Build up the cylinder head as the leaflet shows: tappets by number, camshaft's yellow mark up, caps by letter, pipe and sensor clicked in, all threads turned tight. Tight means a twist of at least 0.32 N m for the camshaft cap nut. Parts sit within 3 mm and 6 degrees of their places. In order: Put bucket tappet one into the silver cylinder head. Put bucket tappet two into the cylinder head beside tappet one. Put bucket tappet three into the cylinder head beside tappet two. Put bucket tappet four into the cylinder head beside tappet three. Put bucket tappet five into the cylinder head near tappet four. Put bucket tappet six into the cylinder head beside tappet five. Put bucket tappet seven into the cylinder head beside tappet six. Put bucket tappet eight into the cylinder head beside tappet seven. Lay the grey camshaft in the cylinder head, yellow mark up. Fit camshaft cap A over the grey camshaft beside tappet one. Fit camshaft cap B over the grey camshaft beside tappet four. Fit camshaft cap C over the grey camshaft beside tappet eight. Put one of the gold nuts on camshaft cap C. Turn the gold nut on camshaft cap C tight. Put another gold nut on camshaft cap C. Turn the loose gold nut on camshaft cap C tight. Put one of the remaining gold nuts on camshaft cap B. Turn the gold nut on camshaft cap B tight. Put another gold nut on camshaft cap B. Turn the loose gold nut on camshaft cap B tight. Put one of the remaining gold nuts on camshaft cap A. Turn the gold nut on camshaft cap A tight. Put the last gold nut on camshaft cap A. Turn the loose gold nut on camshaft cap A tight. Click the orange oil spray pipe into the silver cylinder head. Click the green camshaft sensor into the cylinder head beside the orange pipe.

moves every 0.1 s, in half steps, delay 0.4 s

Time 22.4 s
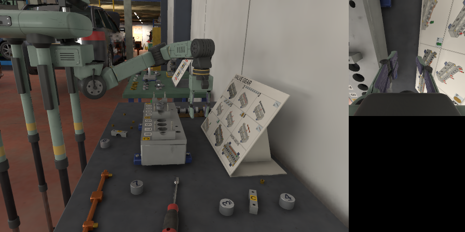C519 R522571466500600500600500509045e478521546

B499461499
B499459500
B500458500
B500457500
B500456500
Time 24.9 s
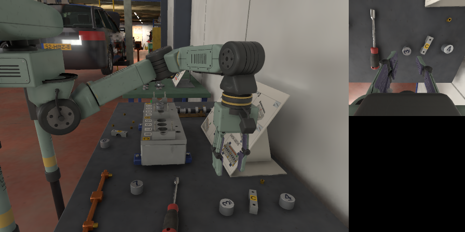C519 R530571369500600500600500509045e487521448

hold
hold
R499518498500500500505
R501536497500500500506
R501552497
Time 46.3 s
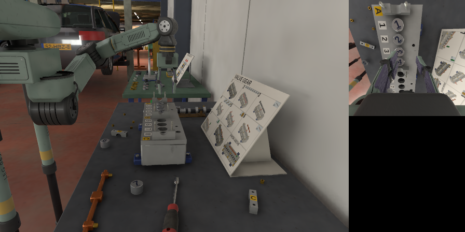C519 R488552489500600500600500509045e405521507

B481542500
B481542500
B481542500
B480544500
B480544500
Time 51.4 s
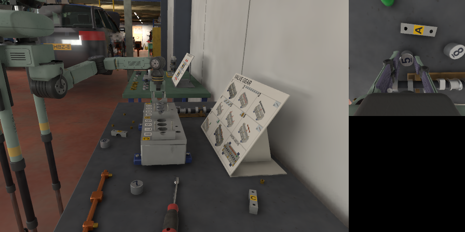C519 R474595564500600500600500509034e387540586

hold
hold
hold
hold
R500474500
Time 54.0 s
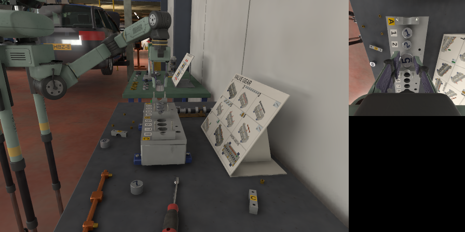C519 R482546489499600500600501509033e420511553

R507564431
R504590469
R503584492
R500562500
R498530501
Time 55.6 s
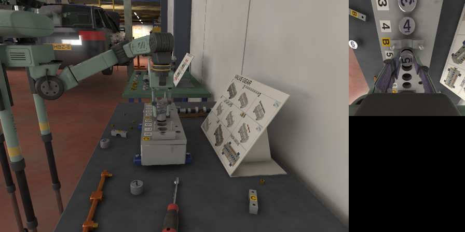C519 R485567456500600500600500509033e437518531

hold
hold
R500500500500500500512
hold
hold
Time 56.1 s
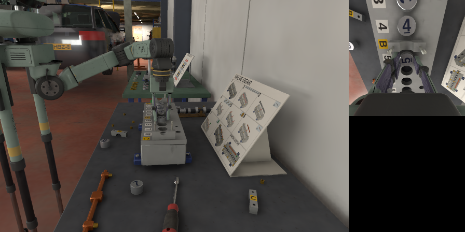C519 R485571457500600500600500509033e437520532

hold
hold
hold
hold
hold
R497476499
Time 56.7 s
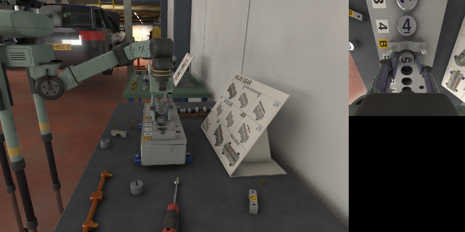C519 R485571457500600500600500509046e437520532

R488450499
R459444499
R428454497500500500503e485492524
R408490496e489510535
R398528495500500500503e486512539
R396546496
R394550497
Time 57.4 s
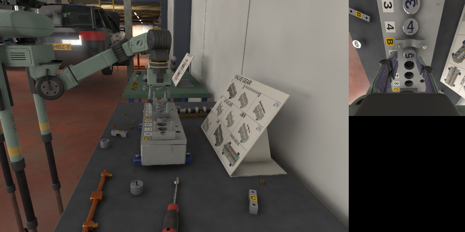C519 R481563456500600500600500509046e435516533

R393550495e497520524
R395550494e511540517
R405556496499500503503e512538510
R415562497e508526503
R444558497
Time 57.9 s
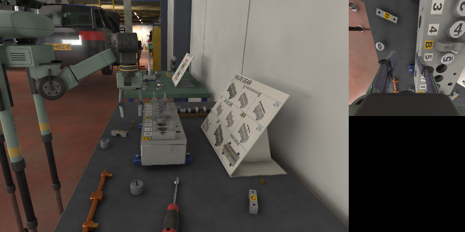C519 R454568455501600500600499509049e431518542

R474550498
R493528499
hold
hold
hold
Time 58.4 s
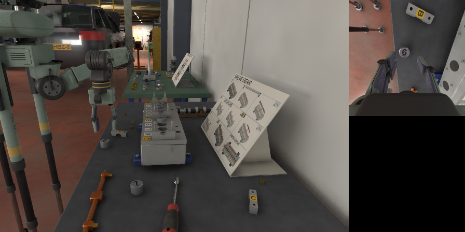C519 R431583454501600500600499509052e433525545

R500518500
R500534500
R500538500
R500532500
R500518500
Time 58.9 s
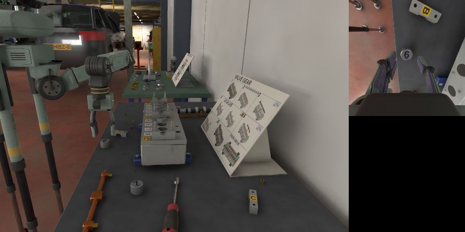C519 R430587454500600500600500509052e434526545

hold
hold
R500500500500500500475
hold
hold
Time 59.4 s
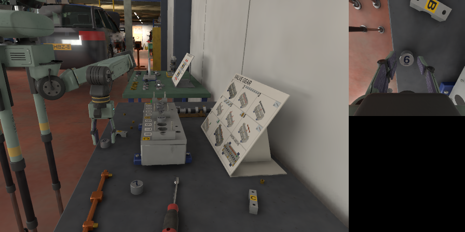C519 R430595454500600500600500509052e435530544

hold
hold
hold
hold
R501500502500500500493
R501500502500500500504
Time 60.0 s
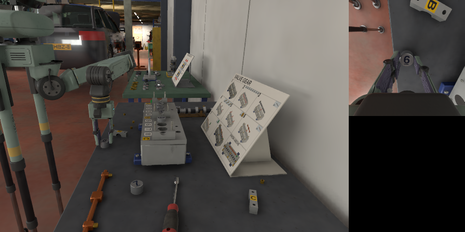C519 R430595454500600500600500509034e435530544

R500500500
hold
hold
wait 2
R502476499
R504448500
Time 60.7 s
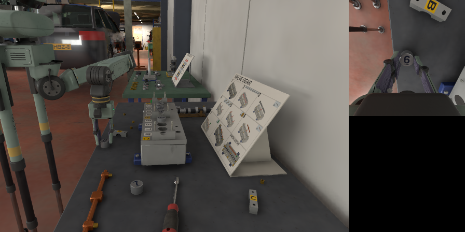C519 R430595454500600500600500509033e435530544

R515420499
R527408495
R545406492
R564414489
R584428488
R595444487
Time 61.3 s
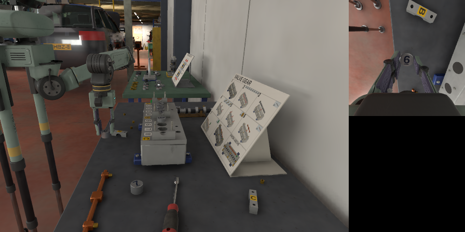C519 R432582454500600500600500509033e433526545

R604460486
R609468484
R609474484
R609480484
R599506487
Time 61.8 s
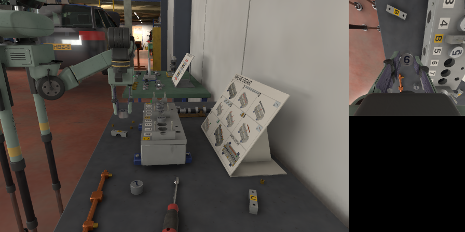C519 R453562451499600500600501509033e434519539

R585532489
R554548492
R522546495
R504528500
hold
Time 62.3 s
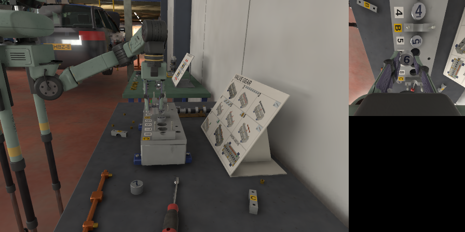C519 R481558447499600500600501509033e439519525

R500502500
hold
R500502500
R500510500
R500518500
R500522500
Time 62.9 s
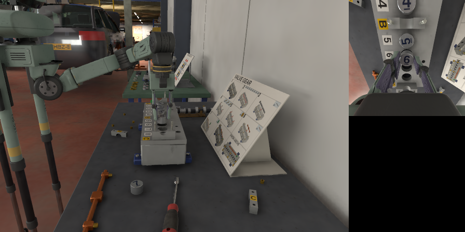C519 R486566446500600500600500509033e442524523

R500522500
R500512500
R500504500
hold
hold
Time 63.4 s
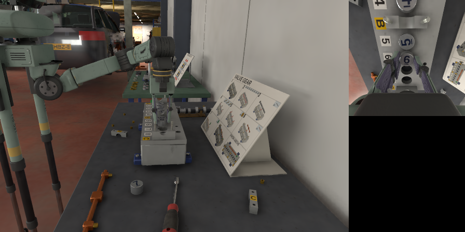C519 R486570446500600500600500509033e442525523

R500500500500500500511
hold
hold
hold
hold
hold
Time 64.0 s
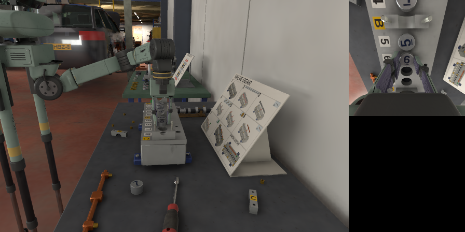C519 R486571446500600500600500509035e442526524

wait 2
R500472496
R498442488
R490422460
R483420432500500500503
R476442402
R472470386500500500505
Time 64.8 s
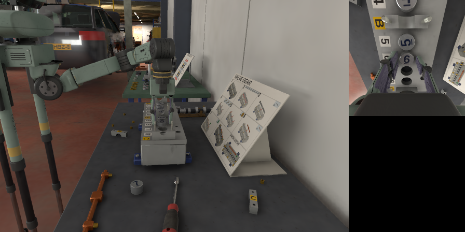C519 R486569446500600500600500509045e442525523

R471492380
R471506380
R473522383
R473542388
R477568399
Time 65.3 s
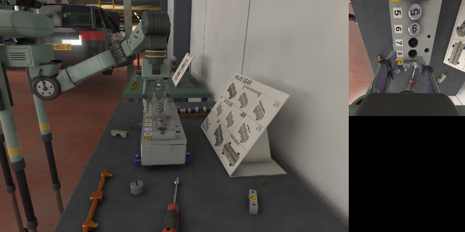C519 R481552425500600500600500509050e442517503

R482590419499498498503
R488604447
R493612465
R498592483
R499570494
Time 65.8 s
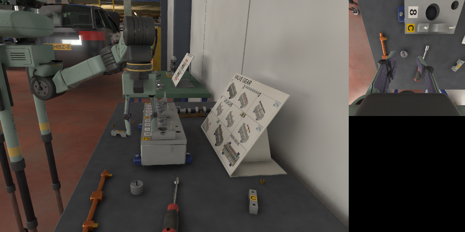C519 R473561394499600500600501509050e440522475

R500532500
R501510502
hold
R500500500
R500502500
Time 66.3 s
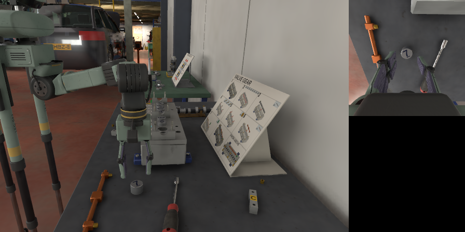C519 R471586385500600500600500509053e442534470

R500516500
R500530500
R500536500
R499532498
R499518498
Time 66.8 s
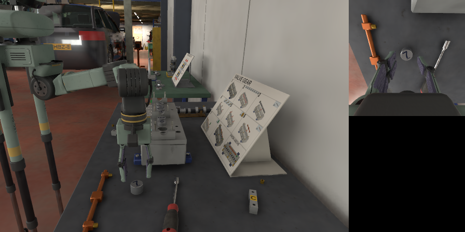C519 R471588385500600500600500509053e442534471

hold
hold
R500500500500502500474
hold
hold
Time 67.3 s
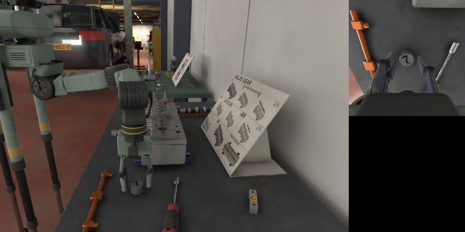C519 R471595385500600500600500509053e443538471

hold
hold
hold
hold
hold
R500500500500500500504
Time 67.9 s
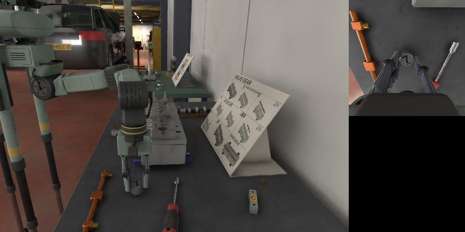C519 R471595385500600500600500509034e443538471

hold
hold
hold
hold
R501476502
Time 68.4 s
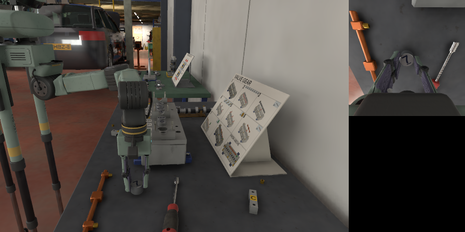C519 R471595385500600500600500509033e443538471

R501446502
R501418506
R501400511
R506394520
R509394529
R514398544
R519410558
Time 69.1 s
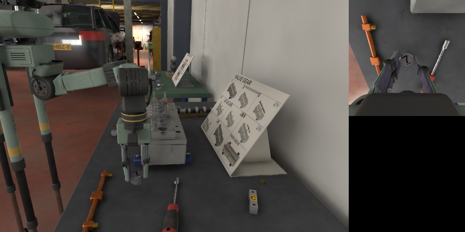C519 R472585386500600500600500509033e442533471

R526426575
R529442589
R531460599
R531480603
R532504605
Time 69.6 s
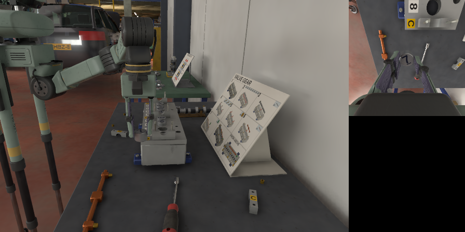C519 R475557396500600499600500509033e439520476

R530528597
R526558576
R516578548
R509574525
R503554510
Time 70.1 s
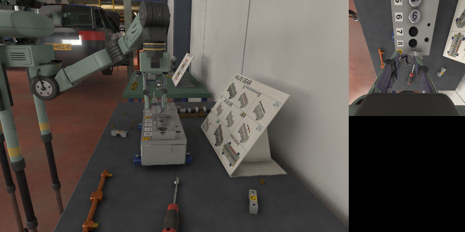C519 R483548423501600499600500509033e441515498

R501526502
R500508500
hold
hold
R500508500
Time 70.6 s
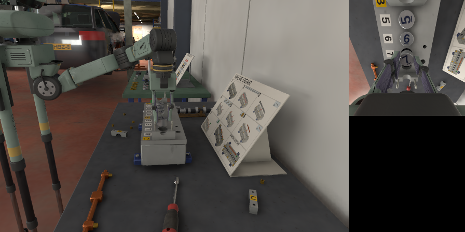C519 R487565435500600500600500509033e444523512

R499518498
R499524498
R500520500
R500512500
hold
hold
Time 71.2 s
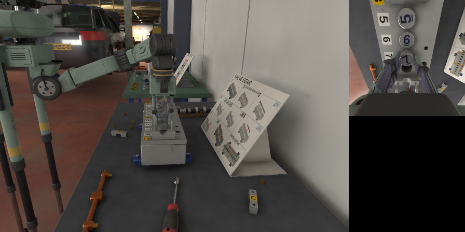C519 R487568435500600500600500509033e444524513

hold
R500500500500500500511
hold
hold
hold
hold
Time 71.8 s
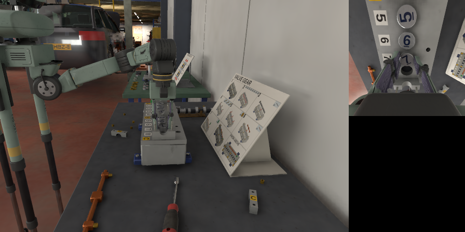C519 R487571435500600500600500509033e444526513

hold
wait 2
R500472504
R501444511
R503424537
R508424566
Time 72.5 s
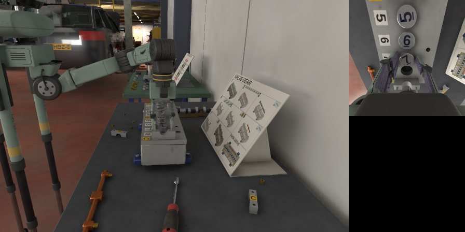C519 R487571435500600500600500509045e444526513

R512446591
R512472609500500500503
R514488617
R514496617
R514498621
